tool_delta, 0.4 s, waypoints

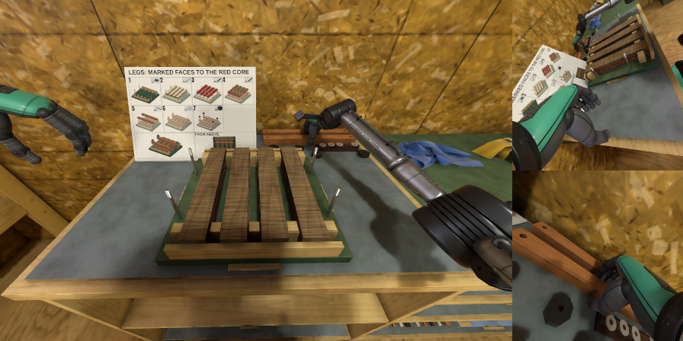R 206 327 610, -1 97 26, -1 -26 97, 40, tips 15 19 124, 21 74 125, 4 74 125, -12 74 122, -28 77 109. L -390 183 283, 0 100 0, -90 0 -44, 55, tips 15 -12 124, 21 -82 126, 4 -81 125, -13 -82 122, -28 -84 109. Base. Head 0 26. Camera 741, 0 63 78, 100 0 0

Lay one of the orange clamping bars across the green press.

R500500501500500500487t500505500i500493500m500492500r500498499l500492500 L500500500500500500499t500500500i500500500m500499500r500500500l500500500
